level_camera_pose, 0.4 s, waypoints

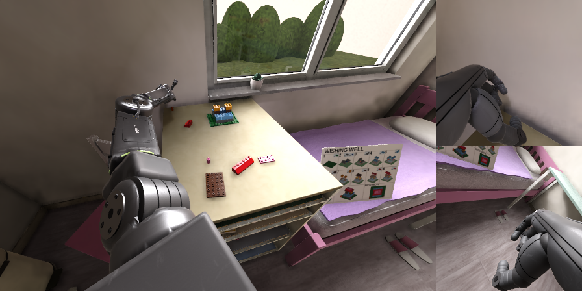R 571 422 -256, 0 100 0, 73 0 68, 22, tips 14 15 90, 13 63 92, 5 37 62, -8 34 55, -18 33 50. L -286 357 836, 22 65 73, 91 14 -40, 24, tips 13 -14 90, 14 -65 91, 5 -37 62, -8 -34 56, -18 -33 50. Base. Head 55 41. Camera 1255, 0 66 75, 100 0 0
R643606186500600500573500568022t500500500i500500500m500500500r500500500l500500500 L428589459522565573591514460024t500500500i500500500m500500500r500500500l500500500 B500500500 E500500

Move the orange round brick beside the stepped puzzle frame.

R643617186500600500573500568022m500500499r500500499 L428601459522565573591514460024t500500501m500500499r500500499l500500499
